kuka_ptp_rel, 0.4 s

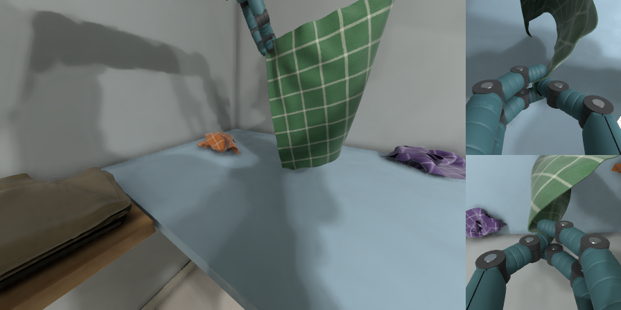R joints 136 64 -82 84 103 -95 -19, 571 -177 343, 30 -1 -95, 33 94 9, 0, tips 0 1 142, 12 2 147, -12 -8 142. L joints 117 52 -66 82 -72 76 -119, 574 10 261, 14 -45 -88, -99 -7 -13, 0, tips 0 -1 141, 12 -4 146, -12 -3 144. Torso joints 423. Base. Head 10 22. Camera 193 16 172, 91 16 -38, 17 -98 0

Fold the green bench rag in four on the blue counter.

R: PTP_REL {A1 -0.22, A2 0.75, A3 -2.54, A4 0.55, A5 0.77, A6 1.95, A7 15.60}
L: PTP_REL {A1 3.33, A2 -1.58, A3 -2.11, A4 -1.59, A5 -2.21, A6 4.24, A7 0.13}
SET_torso({t1 0.8})
